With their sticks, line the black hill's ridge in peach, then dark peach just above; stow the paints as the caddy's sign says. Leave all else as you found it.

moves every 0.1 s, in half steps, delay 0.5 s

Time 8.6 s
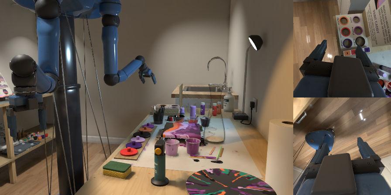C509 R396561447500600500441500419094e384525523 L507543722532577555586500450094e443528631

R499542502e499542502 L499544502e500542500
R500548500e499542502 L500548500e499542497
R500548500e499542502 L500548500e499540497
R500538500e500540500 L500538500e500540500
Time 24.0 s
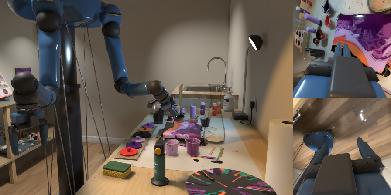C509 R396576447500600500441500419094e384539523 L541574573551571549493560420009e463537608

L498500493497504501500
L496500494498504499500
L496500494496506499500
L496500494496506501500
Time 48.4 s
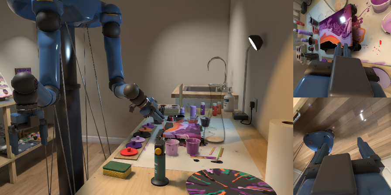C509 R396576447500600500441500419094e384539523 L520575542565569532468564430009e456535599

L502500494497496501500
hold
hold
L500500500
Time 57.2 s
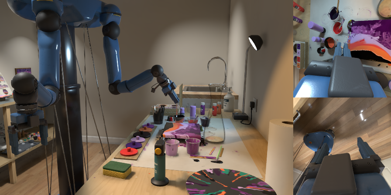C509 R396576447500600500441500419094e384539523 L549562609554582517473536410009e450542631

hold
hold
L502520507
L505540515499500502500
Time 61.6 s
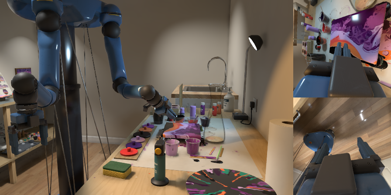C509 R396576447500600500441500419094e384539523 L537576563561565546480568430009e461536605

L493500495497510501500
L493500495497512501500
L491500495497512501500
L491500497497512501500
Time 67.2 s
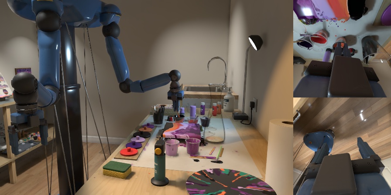C509 R396576447500600500441500419094e384539523 L549580618509597522408500540009e468539626

L500500500
hold
hold
hold
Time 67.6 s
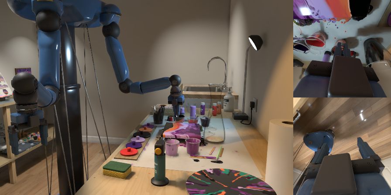C509 R396576447500600500441500419094e384539523 L550587620509597522408500540009e467539627

hold
hold
L498476495
L496454488500498500508
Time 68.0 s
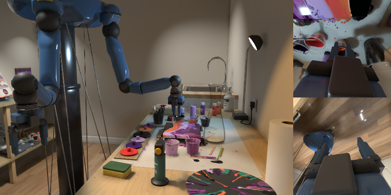C509 R396576447500600500441500419094e384539523 L550588620509597522409500540026e467539627

L504444482500492500500
L516448480498486499500
L530460477498476499500
L540474476497468501500
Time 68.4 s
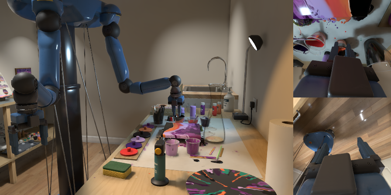C509 R396576447500600500441500419094e384539523 L549587620509597522408500540026e467539627

L547484476496466501500
L551488476496464499500
L549488475496464499500
L549488475495464496500
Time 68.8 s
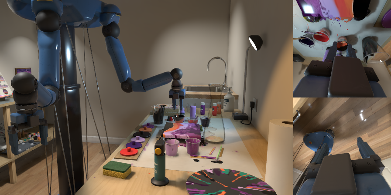C509 R396576447500600500441500419094e384539523 L551576616508597522406501533034e471538625

L551492478495464496500
L551494478497466497500
L548500479497468497500
L543508481497470497500
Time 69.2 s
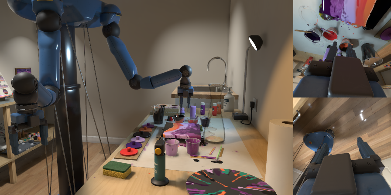C509 R396576447500600500441500419094e384539523 L562572611503598521400501507034e484533621

L531522490497478497500
L518530498499488497500
L506520500
hold
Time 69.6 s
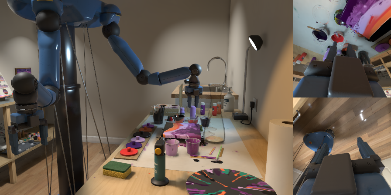C509 R396576447500600500441500419094e384539523 L573571605499598519402503480034e496525618

L500500500
L500500500500500500500
hold
L499502502500500500488
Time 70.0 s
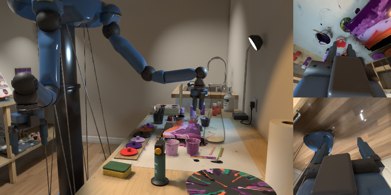C509 R396576447500600500441500419094e384539523 L579576604498598517406504466034e503519616

L501514503
L503528503501500498500
L502534505
L500536506
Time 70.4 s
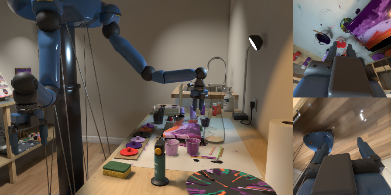C509 R396576447500600500441500419094e384539523 L579576604498598517406504466034e503519616

L500536506
L500532506
L501518504
L500504500
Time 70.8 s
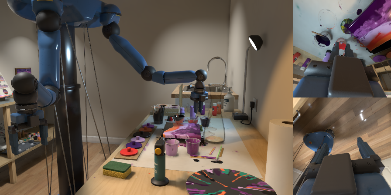C509 R396576447500600500441500419094e384539523 L580580604499598518406505466022e503519616

hold
L498498499498502499478
hold
L499500502500500500500
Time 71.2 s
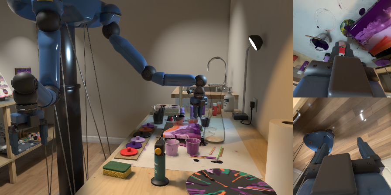C509 R396576447500600500441500419094e384539523 L579588605499598518406505466022e504518616

hold
hold
hold
hold
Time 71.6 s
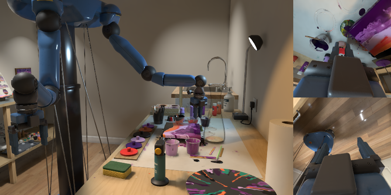C509 R396576447500600500441500419094e384539523 L579588605500599517406505467022e503519617

hold
L501478492
L502454484
L503440480
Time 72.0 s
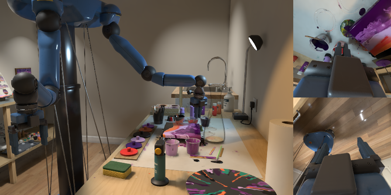C509 R396576447500600500441500419094e384539523 L579588605499599517406505467009e503519617

L501436479
L497438480499496497500
L490444481499490491500
L476458485496482482500
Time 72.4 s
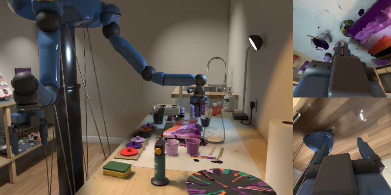C509 R396576447500600500441500419094e384539523 L580583604500599517406505467009e503519616

L462470486495474473500
L451482489496466464500
L443490488499462461500
L441496487502458458500
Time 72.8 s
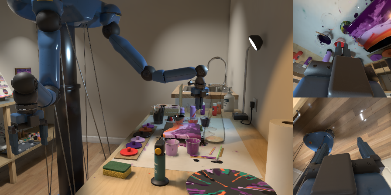C509 R396576447500600500441500419094e384539523 L579570599502599516407508463009e502519614

L444498484504456459500
L447502483508456460500
L449504482509456463500
L452506481513456464500
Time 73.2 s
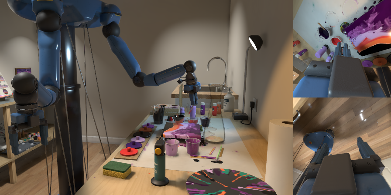C509 R396576447500600500441500419094e384539523 L571565597520597516420526445009e490528616

L452510479515454465500
L457518478516454467500
L463524478517458470500
L474532484512468479500
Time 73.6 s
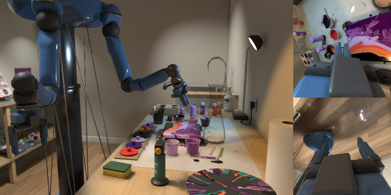C509 R396576447500600500441500419094e384539523 L558565593541586531453549426009e471537617

L484536492507480488500
L492524497
L498508499500498500500
hold
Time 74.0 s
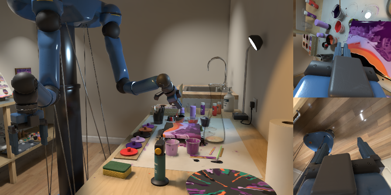C509 R396576447500600500441500419094e384539523 L549568588547569555494565424009e465538613

L499500502
hold
L500504500
L501508498
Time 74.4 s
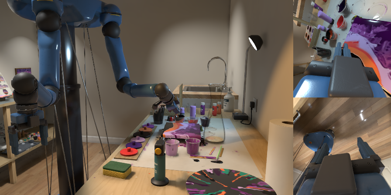C509 R396576447500600500441500419094e384539523 L546574586545562564510568428009e466536609

L501512498
L500510500
hold
L497502501
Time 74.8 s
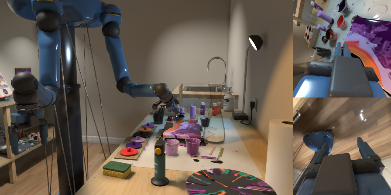C509 R396576447500600500441500419094e384539523 L545574587545562564509568427009e466536609

hold
hold
L501502498498502499500
L499502496
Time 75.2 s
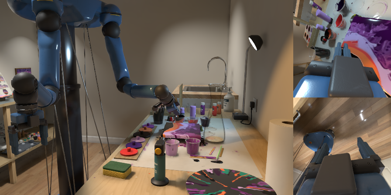C509 R396576447500600500441500419094e384539523 L546576586545562564509568427009e466536608

L500502494498504499500
L501502492496504499500
L499500491496504499500
L498500493496504501500
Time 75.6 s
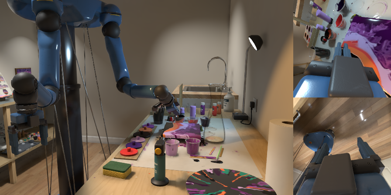C509 R396576447500600500441500419094e384539523 L545576586545562564509568428009e466536609

L500500494496506501500
L500500494
L498500493496506499500
L498500493496506499500
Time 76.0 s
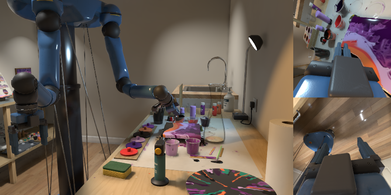C509 R396576447500600500441500419094e384539523 L545576585547562563508568427009e466536609

L498500493497506501500
L499500491496506501500
L498500493496506499500
L496500492496508499500
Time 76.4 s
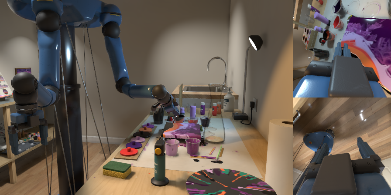C509 R396576447500600500441500419094e384539523 L545576584549563560505567426009e465537609

L496500494497508501500
L496500494497506501500
L498500493496506501500
L498500493
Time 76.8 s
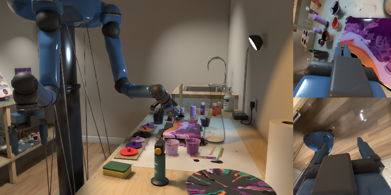C509 R396576447500600500441500419094e384539523 L544576582552563557502566425009e463537610

L496500492498504499500
L496500494498506499500
L496500494497506501500
L498500495496504501500
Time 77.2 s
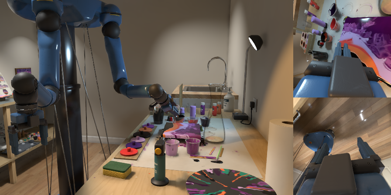C509 R396576447500600500441500419094e384539523 L544576581555564554498566425009e462538612

L498500493496502501500
L498500493497502501500
L498500493497502501500
L498500493
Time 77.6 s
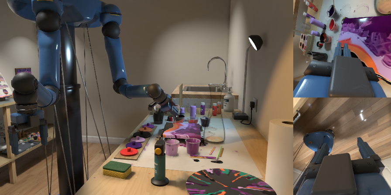C509 R396576447500600500441500419094e384539523 L543575580557564551495565424009e460539613

L498500493496502499500
L500500494
L502500494
L502500494497500501500
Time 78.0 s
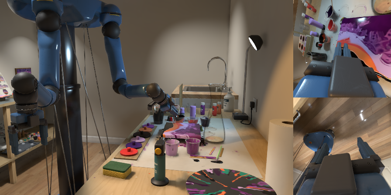C509 R396576447500600500441500419094e384539523 L542575578558565549493564423009e460539613

L500500494497500501500
L500500494
hold
hold
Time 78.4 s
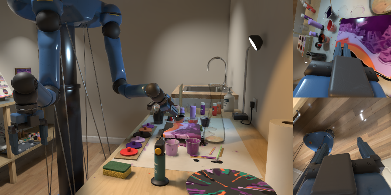C509 R396576447500600500441500419094e384539523 L542575577559565548493563423009e459539613

hold
L501500498496500499500
L499500496
L500500494
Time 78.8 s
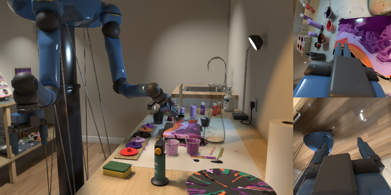C509 R396576447500600500441500419094e384539523 L542575576558566548493563423009e460539612

L501500492498498499500
L501500492496498501500
L500500494
L500500494
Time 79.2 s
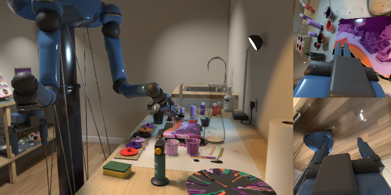C509 R396576447500600500441500419094e384539523 L542575576559566547493562422009e460539612

L500500494
L500500494496500501500
L500500494
L501500492
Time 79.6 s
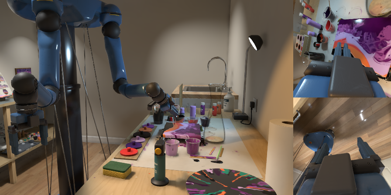C509 R396576447500600500441500419094e384539523 L542575574558566547494561421009e461538611

L501500492496502499500
L500500494496504499500
L498500495497504501500
L498500493497504501500
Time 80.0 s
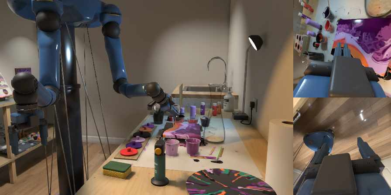C509 R396576447500600500441500419094e384539523 L542574573558567546494560421009e461538611

L498500493497504501500
L498500495496504501500
L498500495496504501500
L498502495498504499500
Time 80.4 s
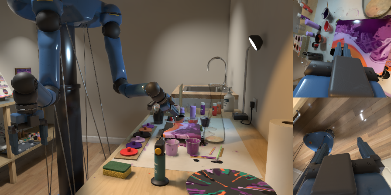C509 R396576447500600500441500419094e384539523 L542574572559567545493560420009e461538610

L496502494498504499500
L496500494497506501500
L496500492
L498500493496504501500
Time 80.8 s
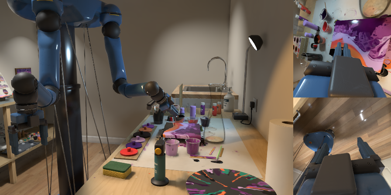C509 R396576447500600500441500419094e384539523 L542574570560568542490558419009e460538611

L498500495496504501500
L498500495497506501500
L496500494497506501500
L496500492
